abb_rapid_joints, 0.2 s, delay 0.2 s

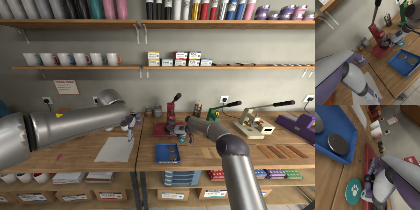R joints -7 53 64 20 27 -92, 728 -131 21, 46 -9 -88, 35 93 9, 0, tips 17 33 113, 25 68 113, 5 32 79, -11 28 71. L joints -28 11 104 -42 44 40, 503 152 255, 0 0 -100, -99 12 0, 106, tips 17 12 136, 28 -115 137, 5 -116 138, -18 -116 134. Camera 62 5 625, 90 5 -44, 5 -100 0
T_ROB_R: MoveAbsJ [-7.2,53.1,63.8,20.4,26.7,-92.4], vmax, fine, tool0;
T_ROB_R: g_MoveTo 0.4;
T_ROB_R: Set_thumb [17.5,33.3,112.7];
T_ROB_R: Set_index [24.7,68.2,113.3];
T_ROB_R: Set_middle [5.5,32.0,79.1];
T_ROB_R: Set_ring [-11.0,27.8,70.6];
T_ROB_L: MoveAbsJ [-28.4,10.7,104.2,-41.6,44.4,40.0], vmax, fine, tool0;
T_ROB_L: g_MoveTo 105.6;
T_ROB_L: Set_thumb [16.6,12.1,135.8];
T_ROB_L: Set_index [28.4,-114.9,137.3];
T_ROB_L: Set_middle [5.5,-115.6,137.8];
T_ROB_L: Set_ring [-17.6,-116.0,133.8];

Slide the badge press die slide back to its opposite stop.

T_ROB_R: MoveAbsJ [-7.3,53.1,63.8,20.5,26.7,-92.5], vmax, fine, tool0;
T_ROB_R: g_MoveTo 0.0;
T_ROB_R: Set_thumb [17.4,39.1,110.2];
T_ROB_R: Set_index [23.7,61.7,109.7];
T_ROB_R: Set_middle [5.5,31.5,79.7];
T_ROB_R: Set_ring [-11.0,27.8,70.4];
